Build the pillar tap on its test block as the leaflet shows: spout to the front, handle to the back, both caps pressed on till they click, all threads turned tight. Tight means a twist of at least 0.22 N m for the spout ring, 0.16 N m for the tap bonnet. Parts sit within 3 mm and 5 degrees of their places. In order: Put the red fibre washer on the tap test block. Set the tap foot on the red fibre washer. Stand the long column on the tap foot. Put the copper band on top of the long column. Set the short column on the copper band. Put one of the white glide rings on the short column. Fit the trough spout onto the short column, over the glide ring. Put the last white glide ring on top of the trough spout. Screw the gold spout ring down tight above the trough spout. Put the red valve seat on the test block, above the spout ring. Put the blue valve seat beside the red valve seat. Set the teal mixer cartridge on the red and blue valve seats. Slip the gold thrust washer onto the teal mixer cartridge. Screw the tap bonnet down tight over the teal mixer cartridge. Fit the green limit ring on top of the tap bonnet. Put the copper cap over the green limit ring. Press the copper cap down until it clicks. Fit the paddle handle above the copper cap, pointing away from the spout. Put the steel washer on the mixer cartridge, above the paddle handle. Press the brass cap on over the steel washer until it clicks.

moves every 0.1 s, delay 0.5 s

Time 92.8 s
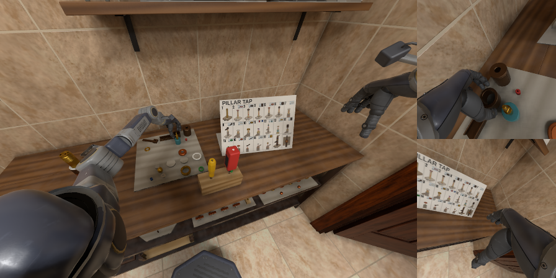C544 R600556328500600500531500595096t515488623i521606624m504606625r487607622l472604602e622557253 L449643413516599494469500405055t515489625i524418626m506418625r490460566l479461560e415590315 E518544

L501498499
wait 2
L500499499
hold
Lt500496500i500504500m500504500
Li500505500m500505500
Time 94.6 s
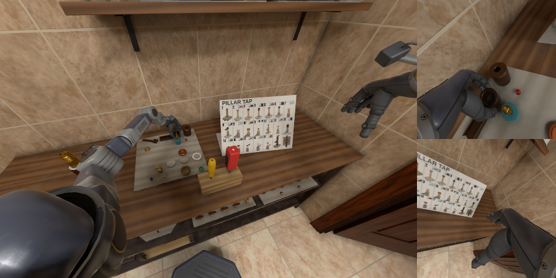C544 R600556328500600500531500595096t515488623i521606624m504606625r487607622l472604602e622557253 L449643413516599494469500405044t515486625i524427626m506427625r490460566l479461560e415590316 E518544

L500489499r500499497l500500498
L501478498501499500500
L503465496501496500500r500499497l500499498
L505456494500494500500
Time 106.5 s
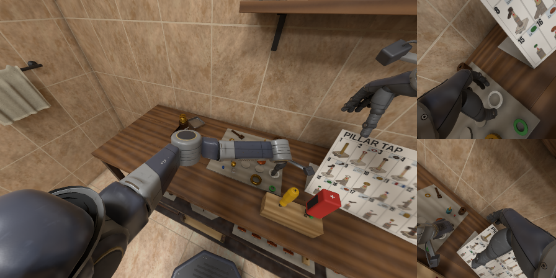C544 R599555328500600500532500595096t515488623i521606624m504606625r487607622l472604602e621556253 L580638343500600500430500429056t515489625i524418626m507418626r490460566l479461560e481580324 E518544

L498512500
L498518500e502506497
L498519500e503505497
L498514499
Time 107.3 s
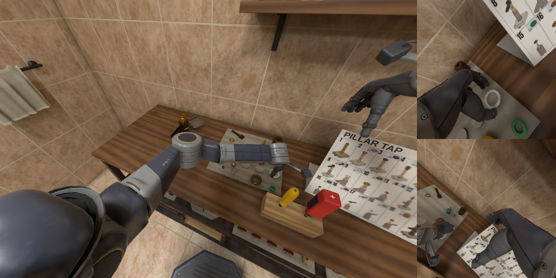C544 R599555328500600500531500595096t515488623i521606624m504606625r487607622l472604602e621556253 L580643343500600500430500429056t515489625i524418626m507418626r490460566l479461560e482582324 E518544

hold
hold
L498500500
hold
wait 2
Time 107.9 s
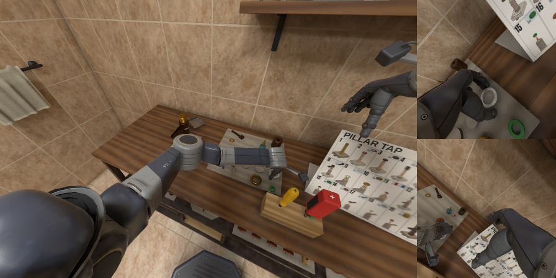C544 R600556328500600500531500595096t515488623i521606624m504606625r487607622l472604602e621556253 L579647343500600500430500429056t515489625i524418626m507418625r490460566l479461560e482583323 E518544

Lt500495500i500505500m500505501
hold
L498500499i500505500m500505500
L498500499t500496500i500505500m500505500
Lt500496500i500506500m500505500
Lt500501500i500506500m500505500
Lt500497499i500502499m500501499
Lt500492499i499502499m500502499r500500498l500499498
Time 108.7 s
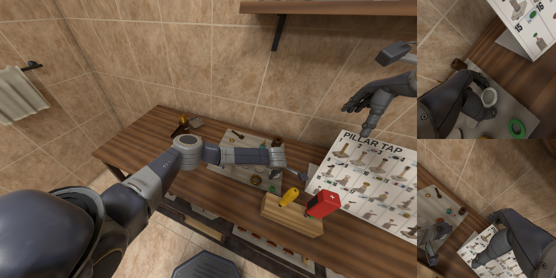C544 R600556328500600500531500595096t515488623i521606624m504606625r487607622l472604602e621556253 L579647343500600500430500429050t515486625i524421626m507421626r490460566l479461560e482583323 E518544

Lt501486498i499503499m500503499r500500497l500500497
Li499504499l501500497
Lt501487498i500506499m500506499r500500497l501500497
Lr500500497
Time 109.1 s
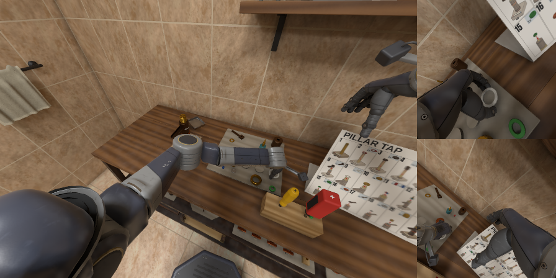C544 R600556328500600500531500595096t515488623i521606624m504606625r487607622l472604602e621556253 L579647343500600500430500429045t515485625i524426626m507425626r490460566l479461560e482583323 E518544

L498494500r500500497l500500498
L496483501r500500497l500500498
L487472505500501500500
L473466511500502500500r500499497l500499498
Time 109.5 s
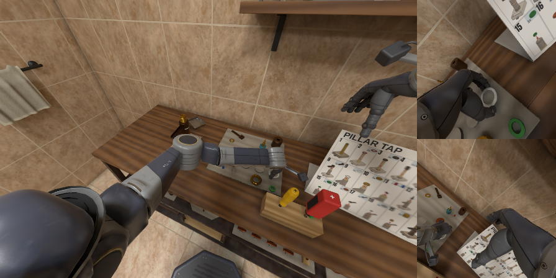C544 R600556328500600500531500595096t515488623i521606624m504606625r487607622l472604602e621556253 L579647343500600500430500429043t515483624i523425625m507425625r490460564l479461557e482583323 E518544

L463466516500503500500e463486515
L459466518500503500500e460483514
L458467518500503500500r499499499l500499499
L459467518500503500500
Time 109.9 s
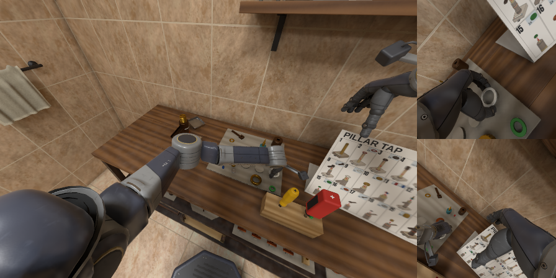C544 R599556328500600500531500595096t515488623i521606624m504606625r487607622l472604602e621556253 L578644343500600500430500429043t515483624i524426625m507425625r491460560l479461554e481582324 E518544

L459467518499503501500
L458467518499503501500r500499499l500499499e465485502
L457468519500502500500e463487499
L457470519500502500500e466489497
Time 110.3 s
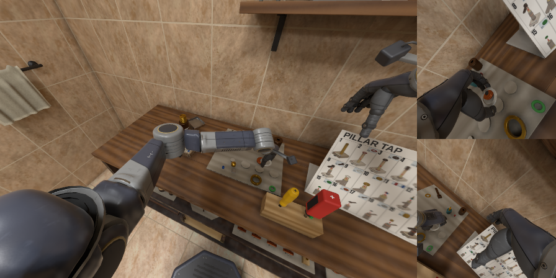C544 R599556328500600500531500595096t515488623i521606624m504606625r487607622l472604602e621557253 L567631349500600500428501431043t515483624i524426625m507425625r491459558l479460552e465576330 E518544

L456473519500503500500e467491495
L455475520500503500500e467493493
L454478521499503500500
L453481521499503501500
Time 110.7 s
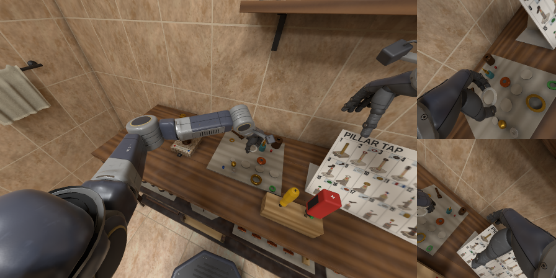C544 R600555328500600500531500595096t515488623i521606624m504606625r487607622l472604602e621556253 L547614359500600500424500435043t515483624i524426625m507425625r490459557l478459551e448570332 E518544

L452484521500504501500
L451487522500504500500e475498489
L451490522500503500500
L450492522500503500500
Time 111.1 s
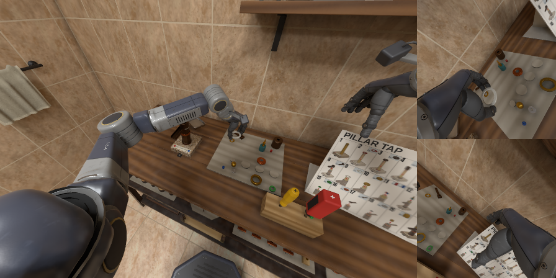C544 R600556328500600500532500595096t515488623i521606624m504606625r487607622l472604602e621556253 L527602368501600501422501438043t515483624i524426625m507425625r490458556l478458551e432566330 E518544

L450494522500503500500
L451495522500503500500e489501493
L452495521500503501500e492497495
L452495521500503501500e495495497
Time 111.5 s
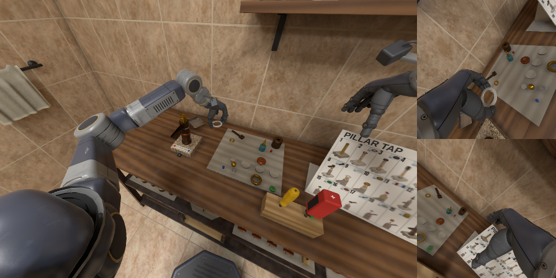C544 R600555328500600500531500595096t515488623i521606624m504606625r487607622l472604602e621556253 L506595378500600500418500442043t515483624i524426625m507425625r490458556l478458551e420566325 E518544

L462500516500503500500e498498499
L478508509
L490510504
L497505501
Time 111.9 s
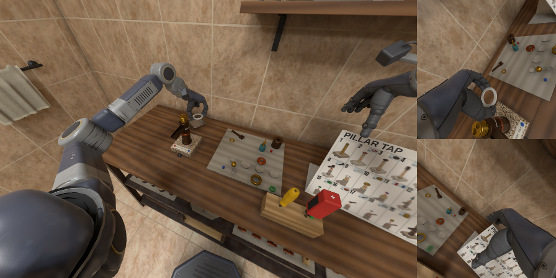C544 R600556328500600500531500595096t515488623i521606624m504606625r487607622l472604602e622557253 L485593388501600500416501446043t515483624i524426625m507425625r490458556l478458551e413567321 E518544

hold
hold
hold
hold
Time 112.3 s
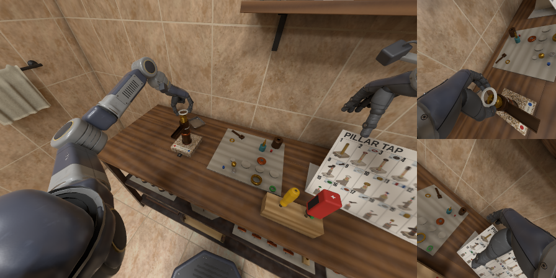C544 R600555328500600500531500595096t515488623i521606624m504606625r487607622l472604602e622556253 L469593396501600500414501449043t515483624i524426625m507425625r490458556l478458551e411567320 E518544

hold
L501499498
hold
hold
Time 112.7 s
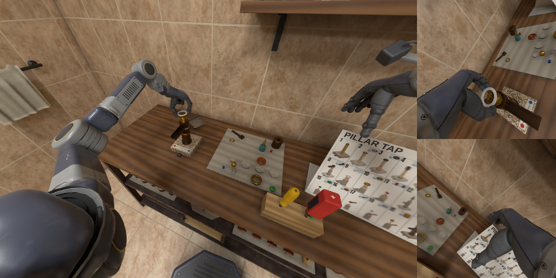C544 R600555328500600500531500595096t515488623i521606624m504606625r487607622l472604602e622556253 L468595396500600500414500449043t515483624i524426625m507425625r490458556l478458551e411568320 E518544

hold
L500501498502500501500
L501502498504500502500
L501502497504500502500
L500503497503500502500
L500505498502500502500
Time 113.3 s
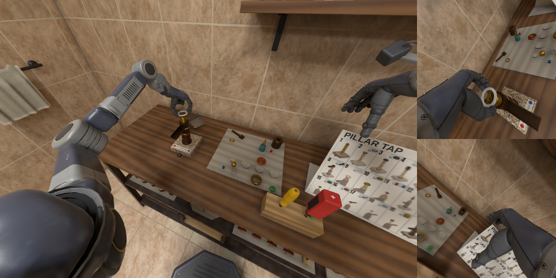C544 R600555328500600500531500595096t515488623i521606624m504606625r487607622l472604602e622556253 L468595396500600500414500449043t515483624i524426625m507425625r490458556l478458551e411567320 E518544

L500506499
L500507499t502488499m499507498r500499499
L500508499
L500511499
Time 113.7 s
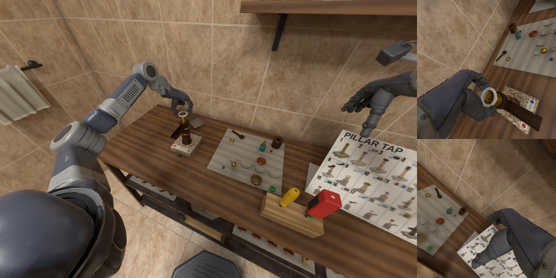C544 R600555328500600500531500595096t515488623i521606624m504606625r487607622l472604602e622556253 L468595396498600504414500449043t515483624i524426625m507425625r490458556l478458551e410568319 E518544

L500513499
L500512499
L500510499
L500505498
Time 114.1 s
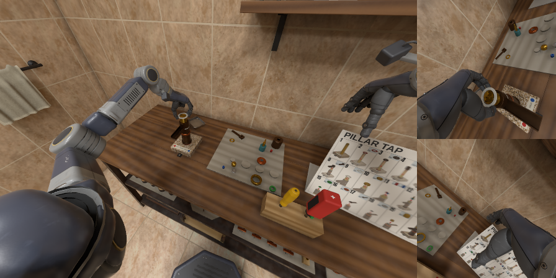C544 R600555328500600500531500595096t515488623i521606624m504606625r487607622l472604602e622556253 L468598396496600506414500449043t515483624i524426625m507425625r490458556l478458551e409570318 E518544

hold
Lt499488498
hold
Lt500491499i499505500m500505499
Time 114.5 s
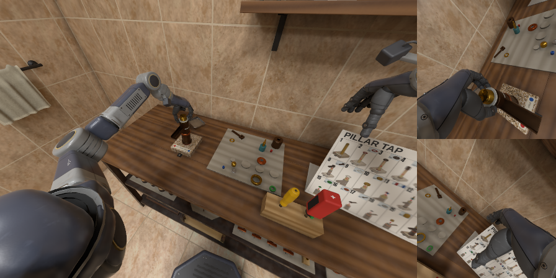C544 R600555328500600500531500595096t515488623i521606624m504606625r487607622l472604602e622556253 L468604396496600506414500449042t516483625i524426625m506426625r490457555l478458551e409573318 E518544

Lt500497500i500502500m500502500
L499499499t501501500i500499500m500499500
L499498499t501502500i500498500m500498500
Lt501503500i500497500m500497500
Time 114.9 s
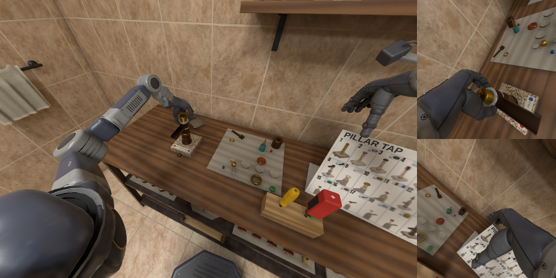C544 R600555328500600500531500595096t515488623i521606624m504606625r487607622l472604602e622556253 L468605396496600506414500449042t516483625i524426625m506426625r490457555l478458551e409574317 E518544

L500497499t500504500i500496500m500496500
L501496498t499504500i500494500m500494500r500501504l500502504
L505492496l500501503e501494502
L511490492r500502507l501502506e500493501
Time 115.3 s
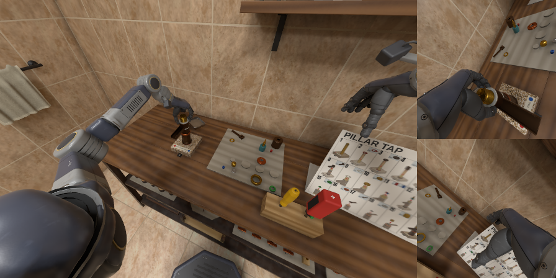C544 R600555328500600500531500595096t515488623i521606624m504606625r487607622l472604602e622556253 L468605396496600506414500449044t516485625i524425625m506425625r490457555l478458551e409574317 E518544

L520497485t499500500r500501503l500500503e501499501
L529508479500499500500r500500502l500500503e502507500
L533513476499499499500r500500502l500500502e503509500
L533514476499499499500e504508501
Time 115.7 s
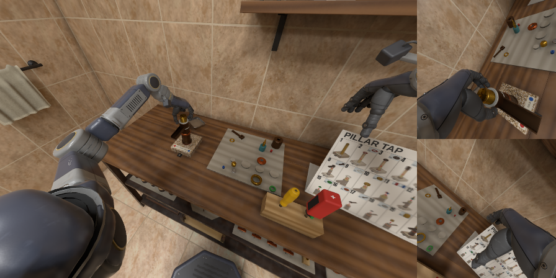C544 R600555328500600500531500595096t515488623i521606624m504606625r487607622l472604602e622556253 L468604395496600506414500449053t516489625i524420625m506420625r490458556l478459552e409574317 E518544

L533514477r500500502e506506503
L534513476500499499500r500500502l500500501
L533513476499499499500
L533514476l501501501
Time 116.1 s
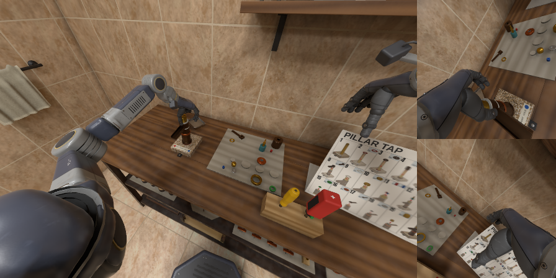C544 R600555328500600500531500595096t515488623i521606624m504606625r487607622l472604602e622556253 L475603391496600506414500449057t515490625i524418625m506417625r490459562l478460557e409574317 E518544

L533514476500499500500
L533514477500499499500e514505507
L533513477499499499500e515503508
L532513476e518505508
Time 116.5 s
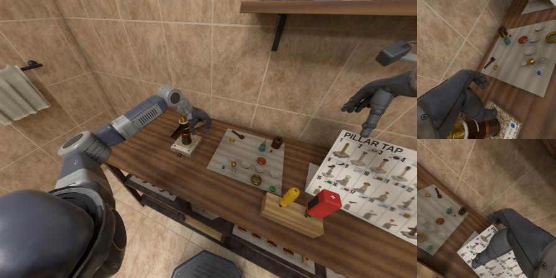C544 R600555328500600500531500595096t515488623i521606624m504606625r487607622l472604602e622556253 L492610379497600505415500447057t515489625i524418625m506417625r490459565l478460559e411577318 E518544

L533514476e520507508
L533514477500499499500e522507508
L532514476499499499500e522508507
L532513476499499499500e525507507
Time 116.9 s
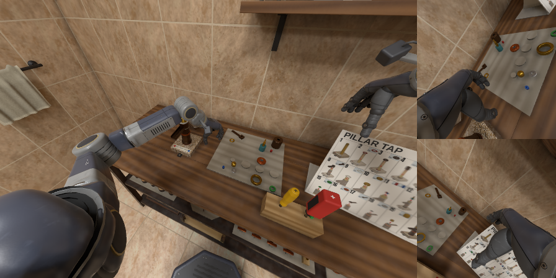C544 R600555328500600500531500595096t515488623i521606624m504606625r487607622l472604602e622556253 L506617369498600504416500446057t515489625i524418625m506417625r490459566l479461560e416580321 E518544

L532513477
L532513477500499499500
L532514477
L532514477500499500500e531507503
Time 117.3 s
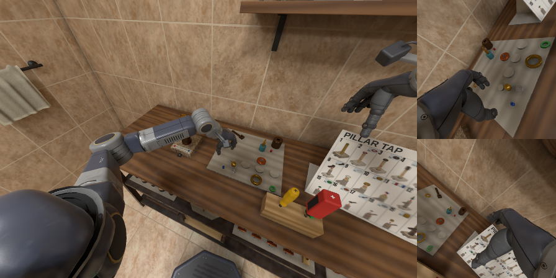C544 R600556328500600500532500595096t515488623i521606624m504606625r487607622l472604602e622556253 L521623359498600503417500445057t515489625i524418625m506417625r490459566l479461560e425582324 E518544

L532514477499499500500e532505502
L531513477499499499500e531506500
L526511481e526506499
L518507486e519504499
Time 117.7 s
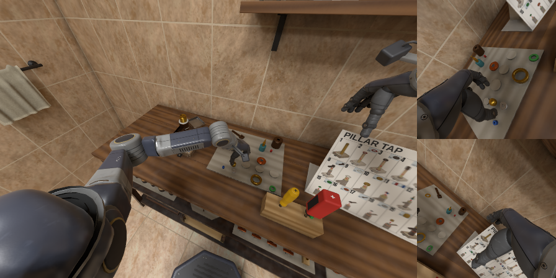C544 R600555328500600500531500595096t515488623i521606624m504606625r487607622l472604602e621556253 L536629349499600501417500444057t515489625i524418625m506417625r490459566l479461560e436586327 E518544

L509503492
hold
hold
hold
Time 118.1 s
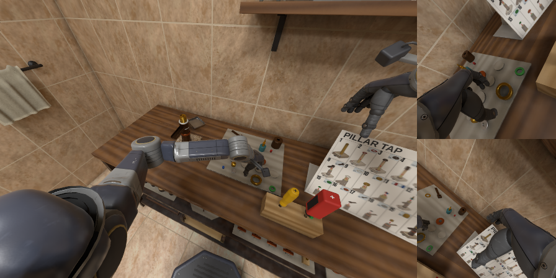C544 R600556328500600500532500595096t515488623i521606624m504606625r487607622l472604602e621557253 L550636339499600500418499443057t515489625i524418625m506417625r490459566l479461560e450589327 E518544

hold
hold
hold
L498499500
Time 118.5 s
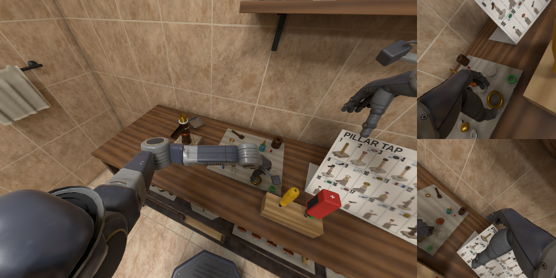C544 R600555328500600500531500595096t515488623i521606624m504606625r487607622l472604602e621556253 L556638335499600500418500442057t515489625i524418625m506417625r490459566l479461560e455590327 E518544

hold
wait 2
L499509499
L499517499
L499519499
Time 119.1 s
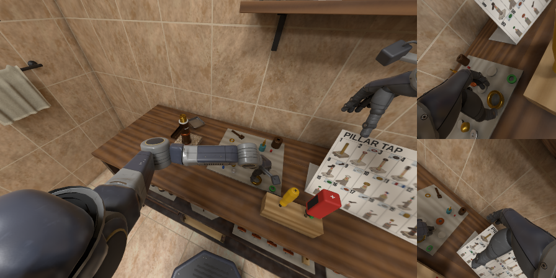C544 R600555328500600500531500595096t515488623i521606624m504606625r487607622l472604602e621556253 L555638335500600500418500442057t515489625i524418625m506417625r490459566l479461560e455590327 E518544

L499516499
L499510499
L499503499
hold
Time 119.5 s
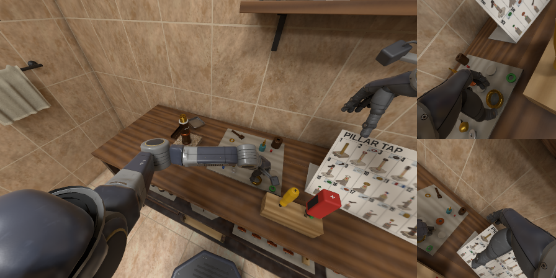C544 R600555328500600500531500595096t515488623i521606624m504606625r487607622l472604602e621556253 L555641335499600500418500442057t515489625i524418625m506417625r490459566l479461560e455591327 E518544

hold
Lt500496500i500505500m500505500
hold
Lt500496500i500505500m500505500
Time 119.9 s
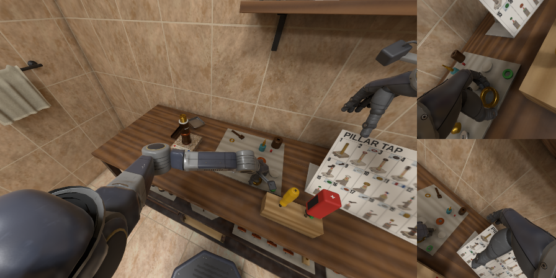C544 R600555328500600500531500595096t515488623i521606624m504606625r487607622l472604602e621556253 L555646335500600500418500442057t515489625i524418625m506417625r490459566l479461560e455594325 E518544

Lt500496500i500505500m500505500
Lt500496500i500505500m500505500
Lt500496500i500505500m500502500
Lt500495499i499502499m500502499
Lt501487498i499505499m500505499r500500498l500500498
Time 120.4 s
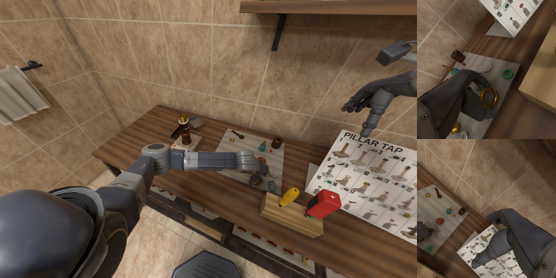C544 R600555328500600500531500595096t515488623i521606624m504606625r487607622l472604602e621556253 L555647335500600500418500442050t515486625i524422625m506421625r490459566l479461560e455594325 E518544

Lt501480496i499509498m500509497r500500497l500500497
Lt501480496i499510498l501500497
Lt501479496i499512498m500511497r500500497l501499497
Lr500500497
L498494500500499500500l500500498
L497484501r499500497l500500498e500491504
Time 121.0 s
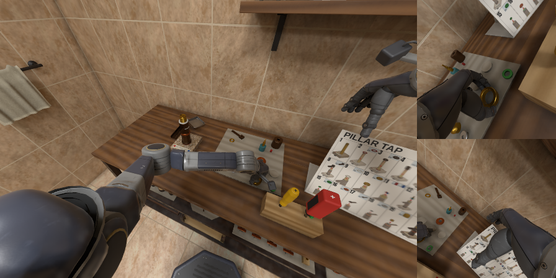C544 R600555328500600500531500595096t515488623i521606624m504606625r487607622l472604602e621556253 L555647335500600500418500442043t515483624i524425625m506424625r490459564l479461558e455594325 E518544

L491474506500496500500e495487506
L480466513500490500500r500499497l500499498e488486506
L473463517500486500500e483486506
L469464520500484500500e482486505
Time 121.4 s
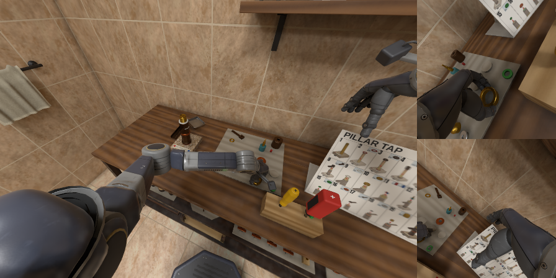C544 R600555328500600500531500595096t515488623i521606624m504606625r487607622l472604602e621556253 L555646335499600500418500442042t515483624i524426625m506425625r491459561l479460555e455594325 E518544

L467465521500483500500r499499499l500499499e482486504
L467465521500483500500e483486503
L467466521500483500500e485485503
L467466521500483500500t502479496r500499499e486483503
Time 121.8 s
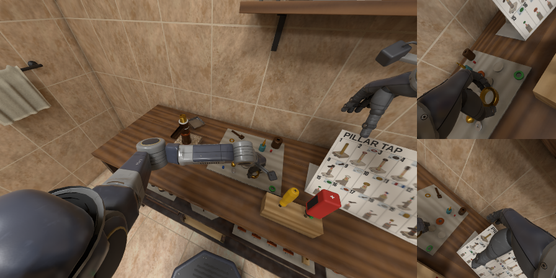C544 R600556328500600500532500595096t515488623i521606624m504606625r487607622l472604602e621557253 L549635339500600500425500434042t515483624i524426625m506425625r490459558l479460552e452590327 E518544

L467466522500483501500
L467467522500482501500
L466471522500482500500
L466474522500483500500e488485500
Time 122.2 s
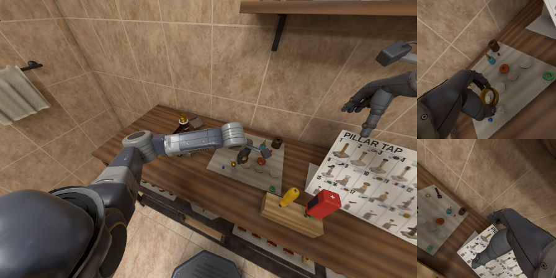C544 R600556328500600500531500595096t515488623i521606624m504606625r487607622l472604602e621556253 L536619349500600500444500417042t515483624i524426625m506425625r490458557l478459551e444584329 E518544

L466477522500483500500e489485500
L466481522500482501500e489489499
L466484522500482501500e491490499
L466486522501482500500e492490499
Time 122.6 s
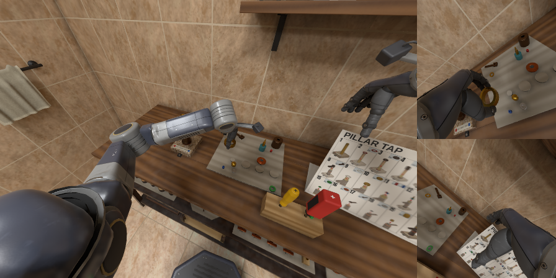C544 R600555328500600500531500595096t515488623i521606624m504606625r487607622l472604602e621556253 L521605359500600500469500405042t515483624i524426625m506425625r490457556l478459551e438577330 E518544

L466489521501482500500e491494498
L466491522500483500500e492493498
L466493522500483500500
L466494521500482500500
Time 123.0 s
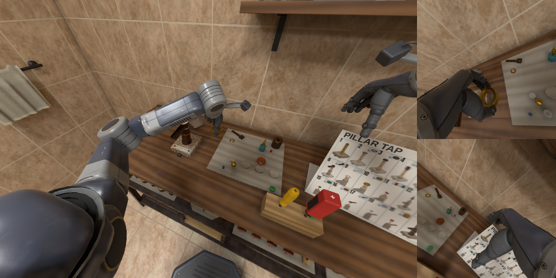C544 R600556328500600500531500595096t515488623i521606624m504606625r487607622l472604602e622557253 L506596369500600500495500400042t515483624i524426625m506425625r490457556l478459551e432572329 E518544

L467495521500482501500
L467495522501482501500
L467496521501483500500e498492500
L468496520500484500500
